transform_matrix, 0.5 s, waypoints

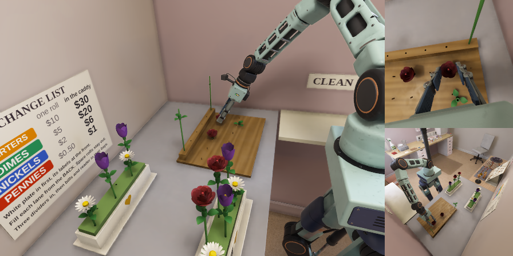R 482 -402 56, 48 4 -88, 9 -100 0, 44. Base. Camera 252 527 615, 32 -78 -54, -94 -33 -8
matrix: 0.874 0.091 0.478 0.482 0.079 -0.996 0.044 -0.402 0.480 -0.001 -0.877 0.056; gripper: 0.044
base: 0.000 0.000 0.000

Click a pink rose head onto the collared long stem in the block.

matrix: 0.875 0.088 0.477 0.492 0.078 -0.996 0.040 -0.366 0.478 0.002 -0.878 0.141; gripper: 0.024
base: -0.001 0.000 0.000
